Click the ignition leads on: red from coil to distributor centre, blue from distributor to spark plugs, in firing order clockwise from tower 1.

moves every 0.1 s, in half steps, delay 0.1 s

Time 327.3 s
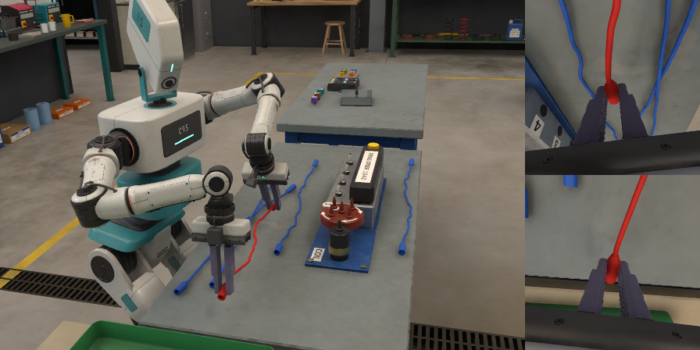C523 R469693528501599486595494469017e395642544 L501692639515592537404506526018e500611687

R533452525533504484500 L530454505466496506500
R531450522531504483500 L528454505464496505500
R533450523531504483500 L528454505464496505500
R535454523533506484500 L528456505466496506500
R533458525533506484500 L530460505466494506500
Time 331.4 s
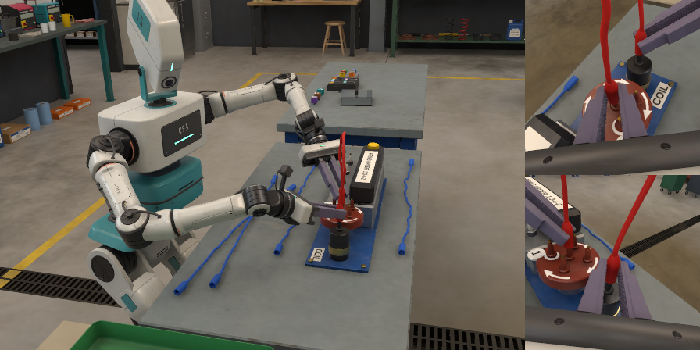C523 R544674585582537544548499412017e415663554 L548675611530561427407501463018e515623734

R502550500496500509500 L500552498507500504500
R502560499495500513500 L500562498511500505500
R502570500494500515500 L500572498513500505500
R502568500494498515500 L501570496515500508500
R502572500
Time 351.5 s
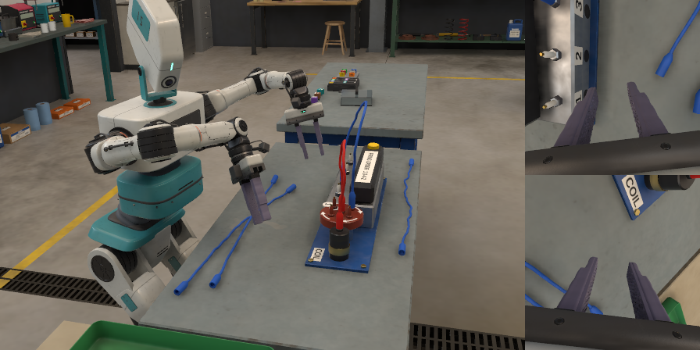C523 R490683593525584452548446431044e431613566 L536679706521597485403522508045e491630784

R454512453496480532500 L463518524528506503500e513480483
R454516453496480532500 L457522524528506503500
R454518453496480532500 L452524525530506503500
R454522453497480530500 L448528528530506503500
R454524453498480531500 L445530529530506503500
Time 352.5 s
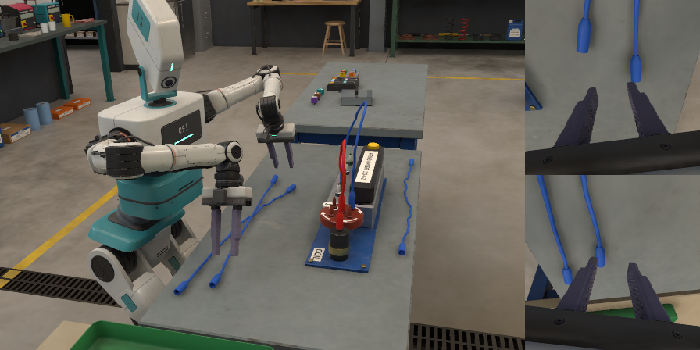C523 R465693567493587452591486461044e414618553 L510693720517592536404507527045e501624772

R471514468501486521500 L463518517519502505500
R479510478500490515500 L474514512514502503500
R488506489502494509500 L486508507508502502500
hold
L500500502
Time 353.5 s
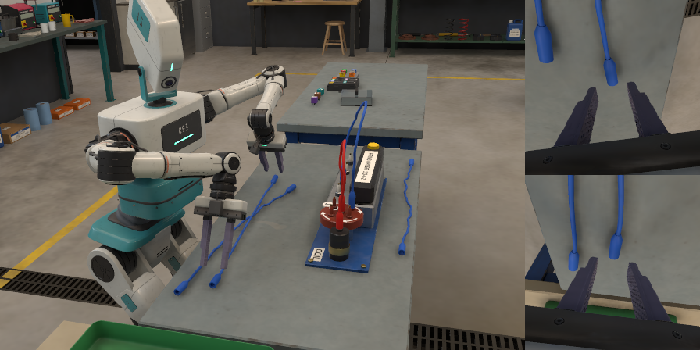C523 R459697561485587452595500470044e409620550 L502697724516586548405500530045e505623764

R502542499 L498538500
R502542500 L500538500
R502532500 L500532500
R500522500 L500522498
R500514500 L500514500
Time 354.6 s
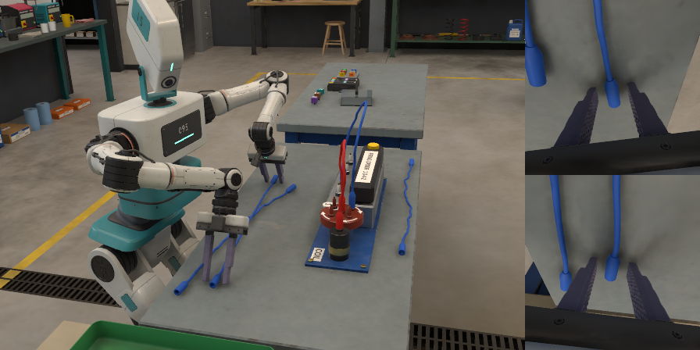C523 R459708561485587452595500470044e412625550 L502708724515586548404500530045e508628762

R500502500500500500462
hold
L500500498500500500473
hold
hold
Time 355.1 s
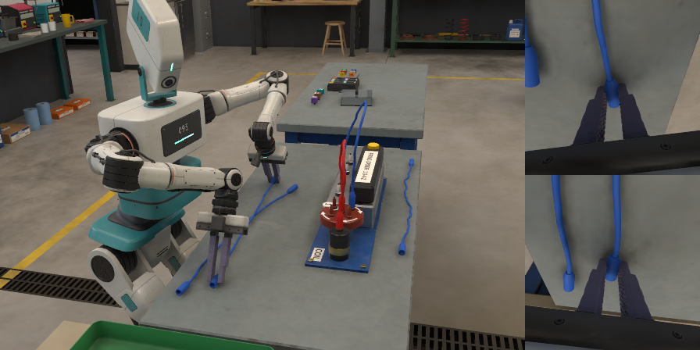C523 R459708561485587452595500470018e412625550 L502708724515586548404500530018e508628762

hold
hold
R500492500502500499500 L500492500496500499500
R501480502505500497500 L500480500492500500500
R503464503512500493500 L500464498487498501500
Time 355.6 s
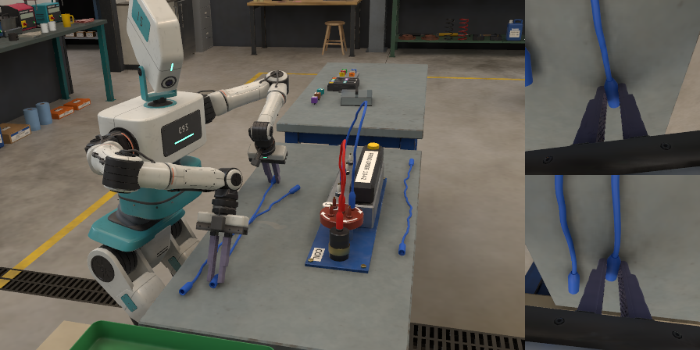C523 R459707561485587453595500470018e412624550 L502707724515587547404500530018e507627763

R506454501517500490500 L505452495481498501500
R512446503522500487500 L511446490475498500500
R519442505526502486500 L517444488471496501500
R528446503531502485500 L527446484468494502500
R534450503533502484500 L532452481464494503500
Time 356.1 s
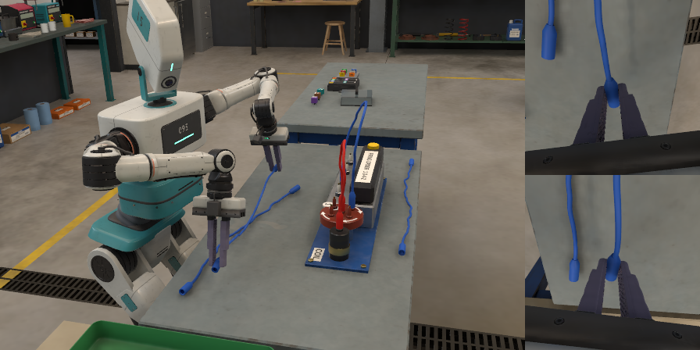C523 R462695562494595469595495469018e400621547 L504694722513595529404505527018e497627778

R536452503533504484500 L535454478464496503500
R538452504533504484500 L535454478464494503500
R538454504534504482500 L535452476464494503500
R538454504534504482500e484500498 L535452476462494503500
R538456505533504484500 L535456476462492503500
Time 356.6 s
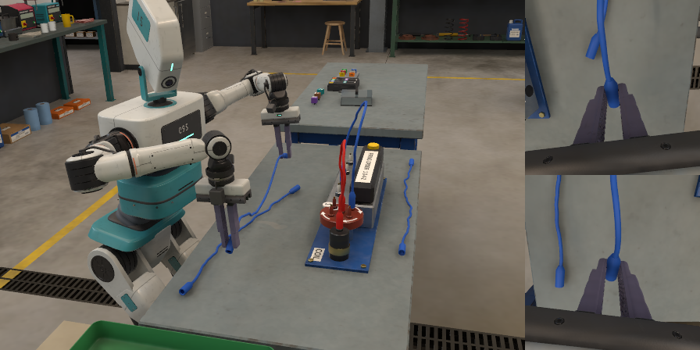C523 R472681562509600500593491464018e393622546 L513681716509600496402509519018e486632789

R542460506531506483500 L537462474464492503500
R544468507531510483500 L538468472464490503500
R545476509533512484500 L538476471464488503500
R547482510533514486500 L539482469466486504500
R549486510531514485500 L539486467466484504500
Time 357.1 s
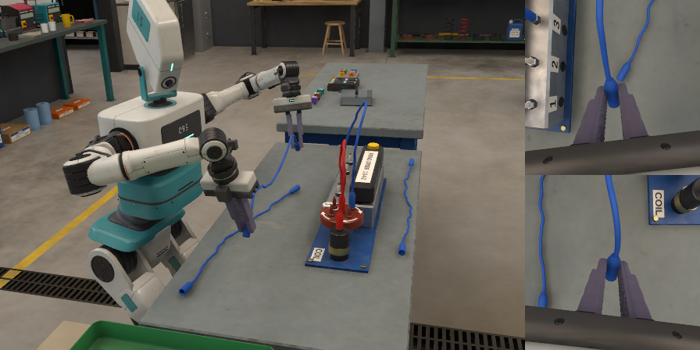C523 R483671564526592528588489454018e392624545 L523671709507593463401511507018e481637793

R549486510531516485500 L539488467466484506500
R548486512533516486500 L539486467466486506500
R550486513532514487500 L538486464466486506500
R550486515530514489500 L536486457468486504500
R550488523527518492500 L530488446472484505500
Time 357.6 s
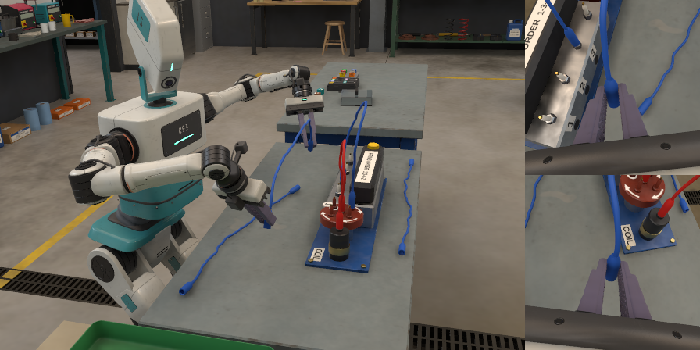C523 R497667567542577549580495440018e395629545 L534667699509577437401504490018e478639794

R550490531522522493500e510504501 L526488430478480505500
R554492540516524496500 L518490414484476506500
R554492549513526499500 L513492400488476505500e541470469
R555494553511526499500 L512494394489474503500e547460462
R555496551511526497500 L512494396489474503500
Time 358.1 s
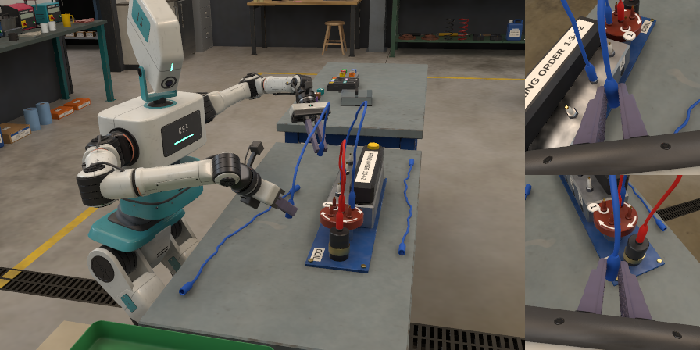C523 R511665577556565552566504425018e399630545 L541665679519565426404496471018e485635789

R556498549509522496500 L509496407491478502500
R558498548507516496500 L510498420492484500500
R561502544504512493500 L512500437491490496500
R562506538502508492500 L514506454494492492500
R561506536501504490500 L513506464496496491500
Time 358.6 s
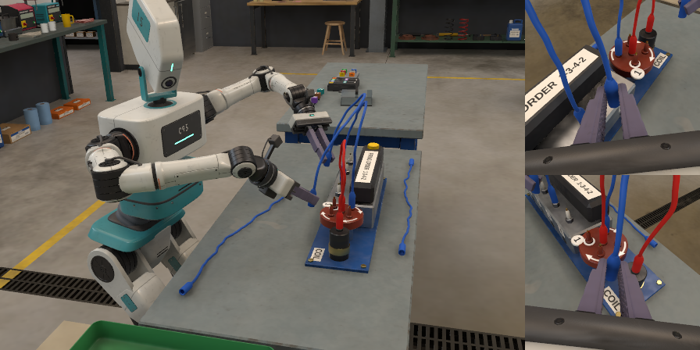C523 R527664590567559546552508415018e408628548 L544664655532559425411492456018e497626777

R561508536499504489500 L514506469496498491500
R563508537499504489500 L516508471496498491500
R563508535496502491500e550496529 L516508471496498491500
R556506531498502491500 L515508475496498493500
R547504526498504491500 L512506478498498493500e513498481
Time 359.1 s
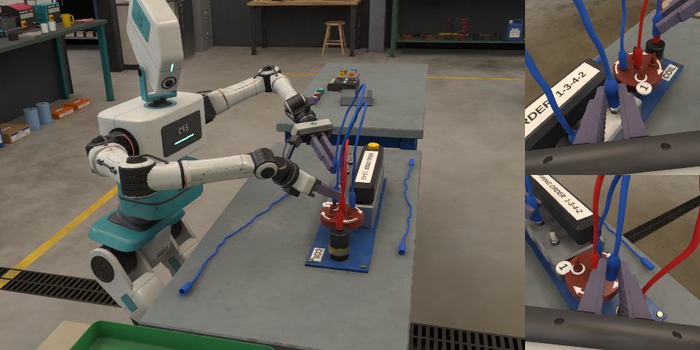C523 R544667600573553543550503413018e422629554 L548666646538553424412497453018e502625770

R532504519 L506502485500498494500e510496486
R520502511499502496500 L504502491499498496500e506500491
R509502504 Le503504497
R503500503
L500498500
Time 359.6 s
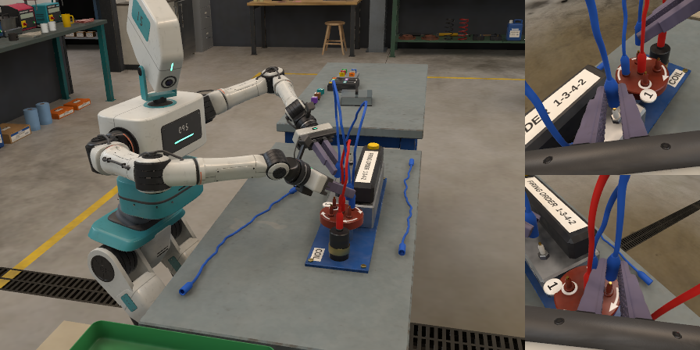C523 R552667604576550541548500412018e428629558 L550667643542550424412500452018e505625767

hold
hold
hold
hold
hold
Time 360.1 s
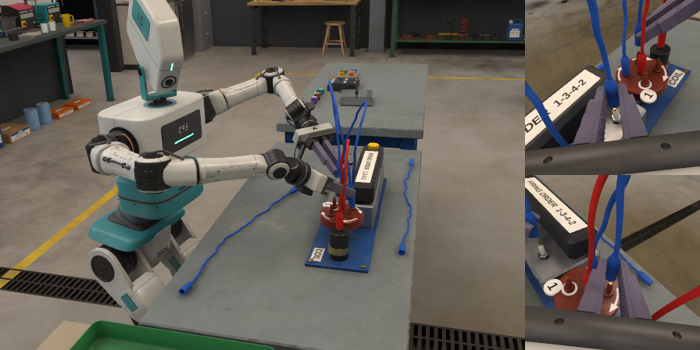C523 R552667605576550541548500412018e428629559 L550667643542550424412500452018e505625767

R500504498499500496500 L502504500493500496500
R500508498498500491500 L502508500485500492500
R502516499499498487500 L501514502482500489500
R502522499500500485500 L500518502481500487500
R500528498501500490500 L500524502485500492500
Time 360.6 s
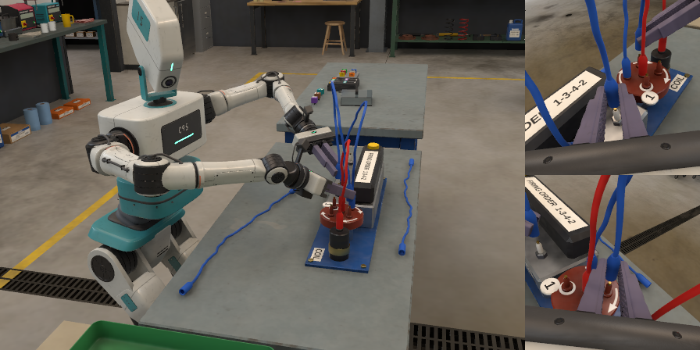C523 R553669604579546541548496412018e427632557 L550669643544541420412500452018e504631769

R500532500 L500528500
R500536498 L500534500
R502542500498500501500e502516500 L500542500e500534498
R504556499497500505500e510518509 L500554500507500504500e504530493
R506566500493500511500e517516513 L500564500515500508500e507520487
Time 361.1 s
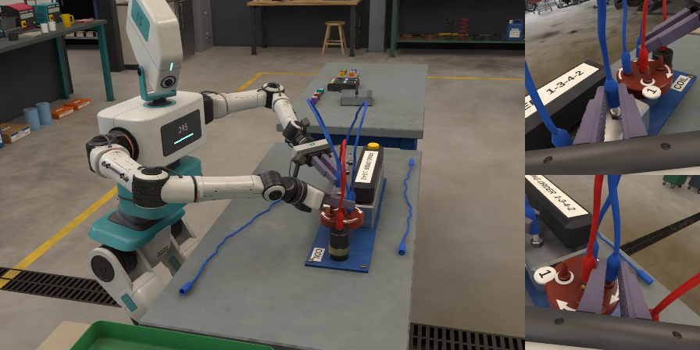C523 R552677604581542542548494413018e426638557 L550676643546532417413501451018e503642771

R506574500492500515500 L500568500514500510500
R506582500494500517500 L500576500515500512500
R506582500494500517500 L500576500515500514500
hold
L500566502
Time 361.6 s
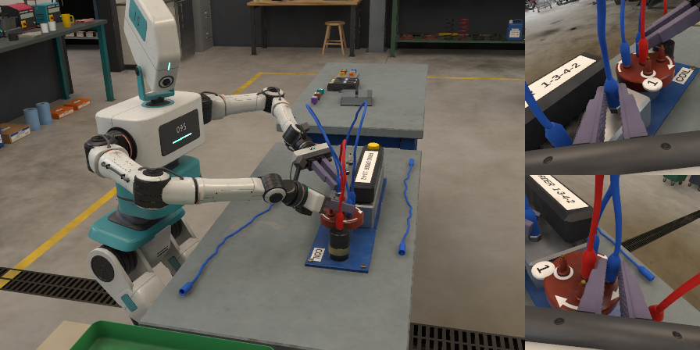C523 R553679604580544541548494412018e428640558 L550679642546535419413503452018e504645769

R504572501495500513500 L500562502
R504554501496500509500 L500544502508500510500
R502532499499498504500 L499522504502500507500
R502514499500498502500 L497506503499500504500
R502498499500500500500 L497492503498500501500
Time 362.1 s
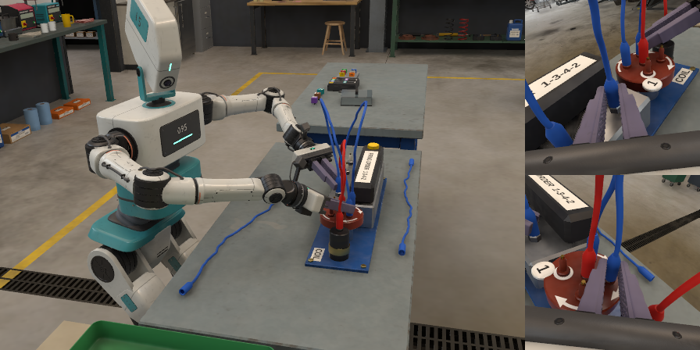C523 R553679604581543541548494412018e427640557 L550679642546535418412502452018e504645770

R502496499 L497490503
R502496499500500498500
L497488503
hold
hold
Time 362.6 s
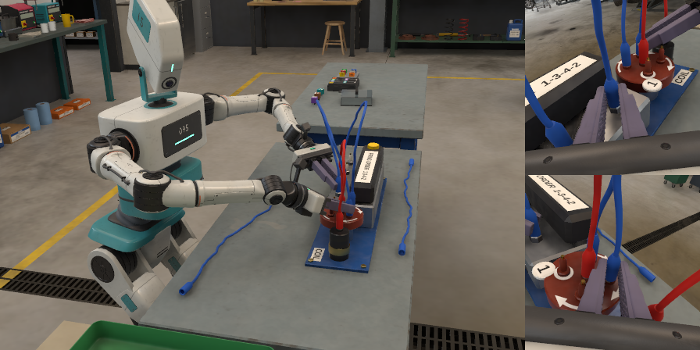C523 R553679604580542542548495413018e426640557 L550679642546535418412501452018e503646771

hold
R502496499499502498510 L497488503498500500510
R502496499499502498508 L497488503498500500508
hold
hold
hold
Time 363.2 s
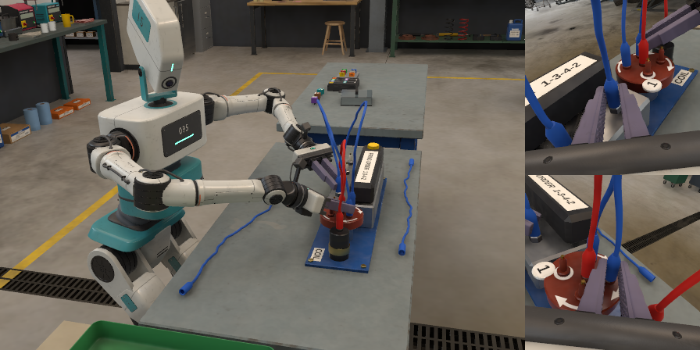C523 R553679604581542542548495412018e426640557 L550678642546534418412501452028e503645771

R500500500
R496498499 L499500504
R489496495 L494498509
R480492491 L489494518
R465486483 L484488531
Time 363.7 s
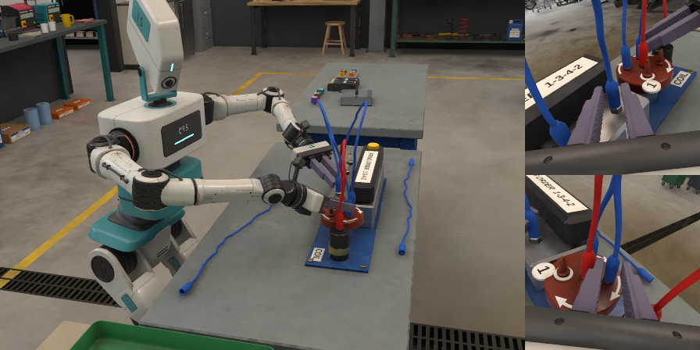C523 R552678604581542541548494412026e425639556 L550678644546534418412501452026e502645772

R451480475498500501500 L478484540502500499500
R434480467497498503500 L475484543505502497500
R422482460495498505500 L477484542507502498500
R412486455493498504500 L480486538509502498500
R410490457490498506500 L481490534513502497500
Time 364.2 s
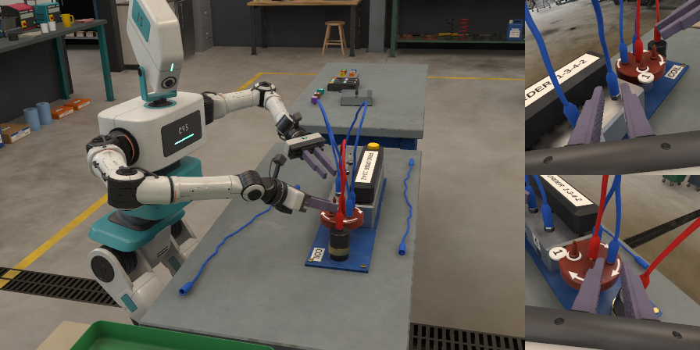C523 R537673596580544540548492413026e411634549 L544674654546536419412503452026e494641782

R414496458489498510500 L481496532518502494500
R421502461484498513518 L482504529522504493518
R430510466480496514500 L485510527526504494500
R439516472480494515500 L485516527531506493500
R444520476477494519500e477480500 L487520526533508492500
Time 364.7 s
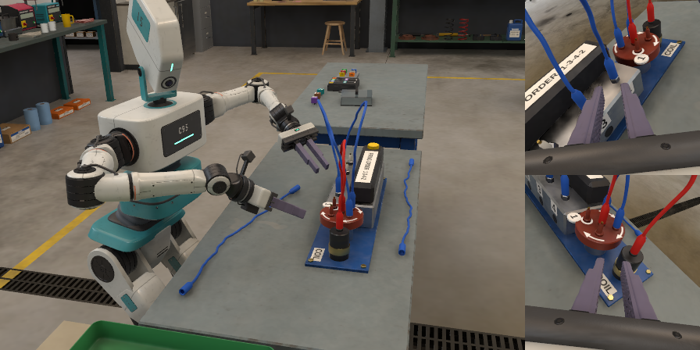C523 R515673585576555535550485415026e391630544 L539673663546547425411516456026e489639786

R448522477475494518500e483478502 L487520526535510490500
R448522477475494518500e485482502 L487520526535510492500
R448522477476494521500e485482502 L485522525537510493500
R448518477476494521500 L485520525536512495500
R446518476476492521500 L487518526534512494500
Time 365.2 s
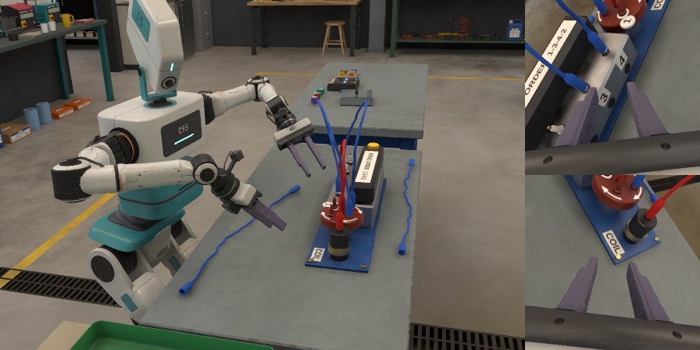C523 R500678578563574524558476422044e385626544 L535679670544566440410535473044e491637785

R446516476476492521500 L487520526534512494500
R448512477478492521500 L487520528534512496500
R448510479478492521500 L487520528535514499500
R446510476478492521500 L487520528535514499500
R446510476478492521500 L485518527533514498500
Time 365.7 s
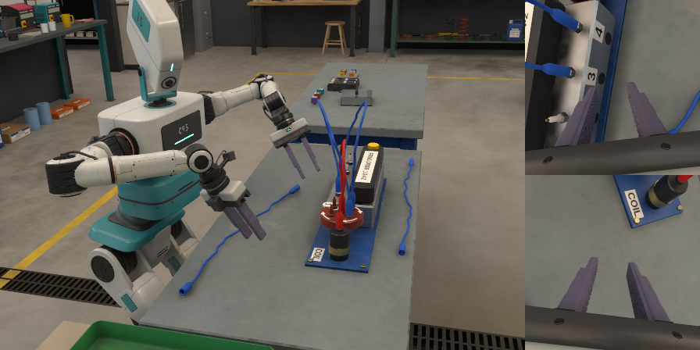C523 R485682572546588511569472433044e382623545 L531684677541581459410543497044e496634780

R446508476478492521500 L485518527533516498500
R446508476480490522500 L485518527535516501500e521480472
R446510476480490522500 L485518527534516503500
R444512476480490524500 L487516528534516503500
R444516476481492524500 L486518530534516504500
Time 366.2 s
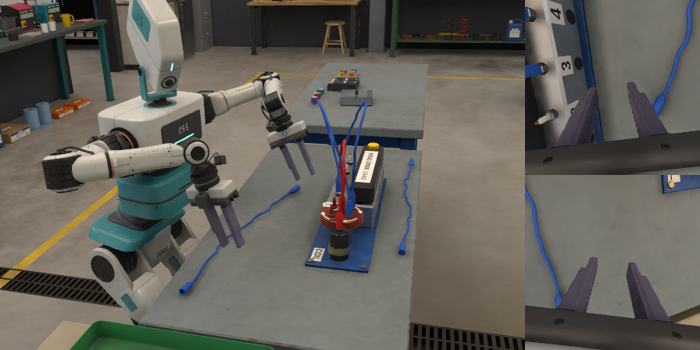C523 R471684566528596495579474445044e380621545 L527689685536591481412540525044e501630773

R446520476481492524500e503490503 L485516527534518504500
R446524476481490524500e503490503 L485516527532518506500
R446524478481490524500 L484516529532516506500
R446524478483490525500 L484516529533516508500
R446526476483492525500 L485514527533518508500
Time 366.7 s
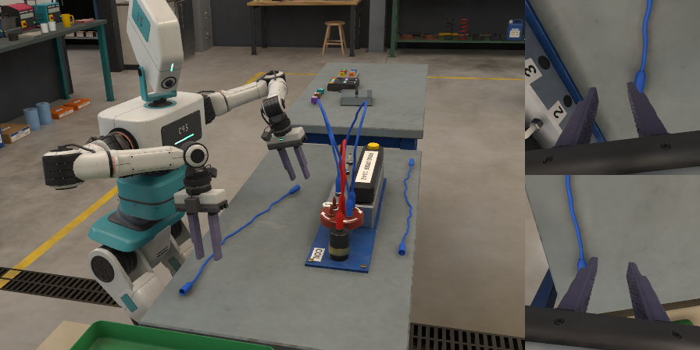C523 R455690559507598480588484456044e381619546 L523693693531595504417525549044e506628765

R448524477483492525500 L487514526531518508500
R453520480486492521500 L485512525527514509500
R465514485489494518500 L489508520521510507500
R474510489493496513500 L493506513513508505500
R485506494496498507500 L496504507507504504500
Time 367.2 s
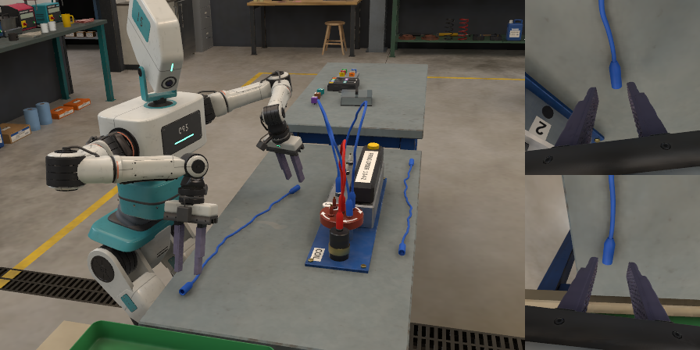C523 R443696553489594467593498464044e382620545 L520696700526593525424504565044e510627757

L499502504504502501500
hold
hold
hold
R502512500 L499510498
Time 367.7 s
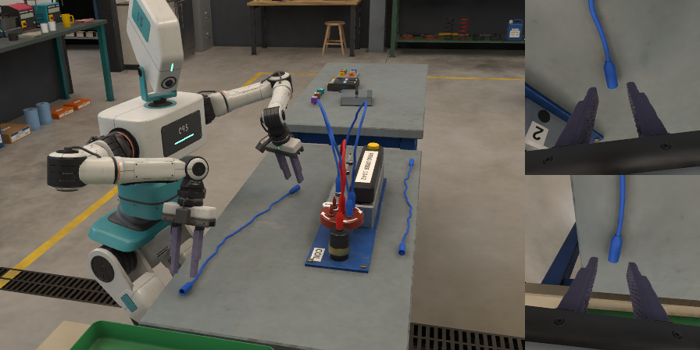C523 R441696553487593465594500465044e382620545 L519697701525593528425500567044e510627756

R504526501 L499522498e502504499
R504536501 L500536498e503506495
R503540503 L500540498
R504536501 L500534500
R502526500 L500526500
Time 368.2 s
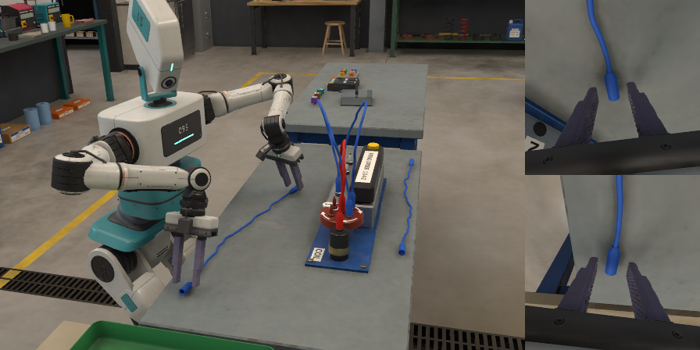C523 R441705553487593465594500465044e385622545 L519705700525593528425500567044e511629755

R500516500 L500516500
R500510502 L500508498
R500504500
L500502500
R500500500500500500460 L500500500500500500460
R500500500500500500460 L500500500500500500460
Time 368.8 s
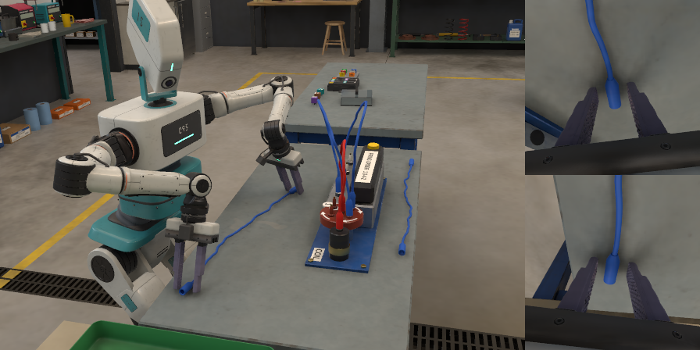C523 R442708553487593465594500465044e386623545 L519708700525593528425500566044e512631754

R500500500500500500460 L500500500500500500460
hold
R500500500500500500474 L500500500500500500463
hold
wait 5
R500492500502500499500 L498492500498500501500
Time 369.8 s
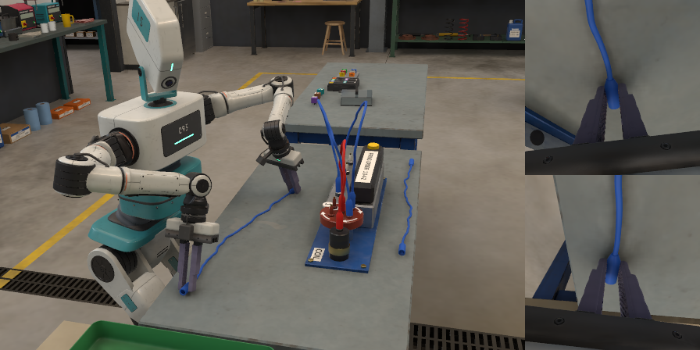C523 R442708553487593465594500465017e386623545 L519708700525593528425500566018e512631754

R500480502505500497500 L498480500493500502500
R501466502510502494500e471492501 L500466500487498503500
R507454506515502491500e464488503 L502454500483494504500
R515448508519502488500 L505448503478490507500
R522448510524502487500 L509446504473488508500
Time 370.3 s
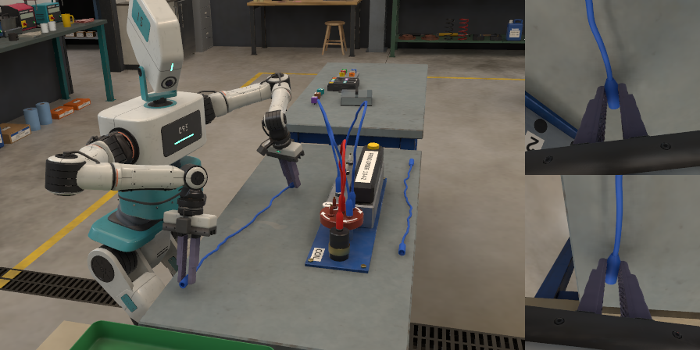C523 R442701554491595472593498464017e380622545 L519701700523595520424505565018e508629761

R530452514526504488500 L513452507471488509500
R537456516528504486500 L516458510470486511500
R543458519529504485500 L520460511472484514500
R543458519528504486500 L520460509472484514500
R543460517528504486500 L520458509472486514500
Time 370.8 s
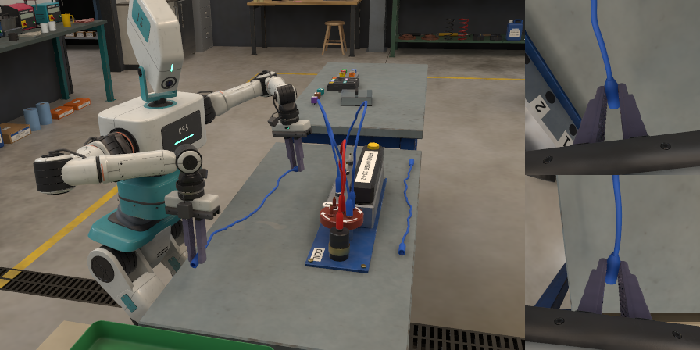C523 R451688557503600496592496460017e375622545 L523688702512599496416512552018e498631777

R543460517528504486500 L520458511471486515500
R543458519528504486500 L518458511471484515500
R543458519528504486500 L518460509471484515500
R547462520528506486500 L520464509471486515500
R550468523528506486500e515498500 L520468509471486515500
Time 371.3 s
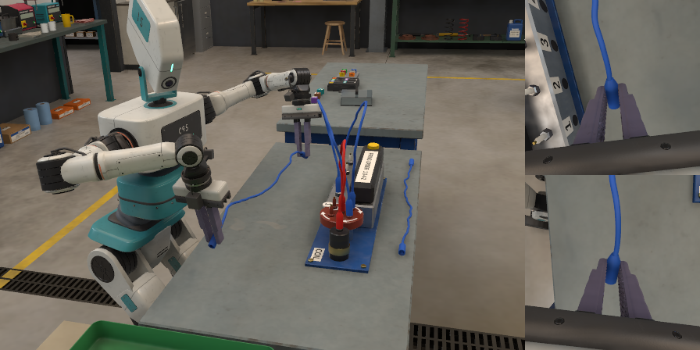C523 R463677562515596522590496456017e378621545 L528677705500595470407512536018e489634786

R553474528529506485500e515498500 L521474507472486514500
R556480531529508485500 L523480506470486511500
R558484533531510485500 L524484504468486511500
R561486536531508485500 L524488504468486511500
R561486536531508485500 L524488504468488511500
